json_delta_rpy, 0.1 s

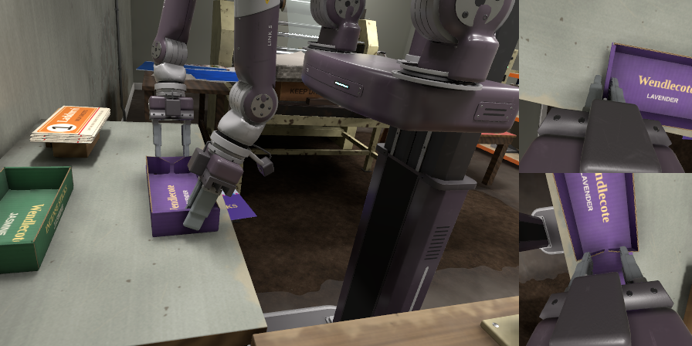R 439 -123 55, -2 35 -94, 100 7 0, 52. L 415 128 33, 41 9 -91, 6 -100 -7, 17. Base. Camera 472 639 357, -28 -87 -41, -96 26 11

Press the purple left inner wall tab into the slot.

{"right": {"grip": 0.56}, "left": {"position": {"x": -0.3, "y": -0.2, "z": -0.1}, "grip": 0.08}}
